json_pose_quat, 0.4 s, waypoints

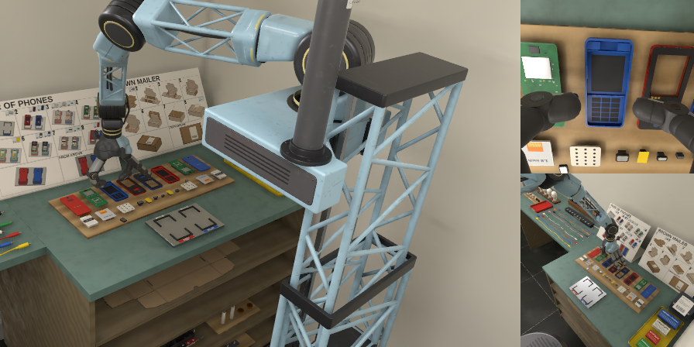R 812 28 47, -1 -2 -100, 1 -100 1, 48, tips 0 -37 158, 30 120 161, 0 34 160, -30 120 161. Camera -553 894 1022, 57 -67 -49, -70 -70 13
{"arm": {"position": [0.812, 0.028, 0.047], "rotation": [0.007, 1.000, 0.004, -0.003], "gripper": 0.048, "thumb": [0.000, -0.037, 0.158], "index": [0.030, 0.120, 0.161], "middle": [0.000, 0.034, 0.160], "ring": [-0.030, 0.120, 0.161]}}

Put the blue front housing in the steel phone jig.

{"arm": {"position": [0.811, 0.028, 0.044], "rotation": [0.005, 1.000, 0.010, -0.004], "gripper": 0.049, "index": [0.030, 0.125, 0.157], "ring": [-0.030, 0.125, 0.157]}}
